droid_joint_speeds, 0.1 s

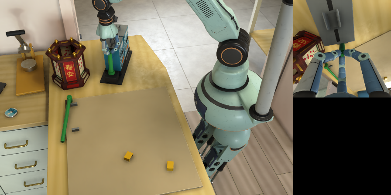R joints 28 29 93 2 54 -150, 464 -248 179, -1 0 -100, -50 87 1, 7, tips 0 -11 145, 10 7 146, -10 5 146. Torso joints 316. Base. Camera 524 940 1046, -14 -70 -70, -98 19 1

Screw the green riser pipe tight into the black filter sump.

[-0.03, -0.01, 0.02, -0.08, -0.02, 1.74, 0.93, 0.000, 0.011, -0.010, -0.010, -0.010, -0.010, 0.010, -0.010, -0.010, 0.000, 0.000, 0.000, 0.00]
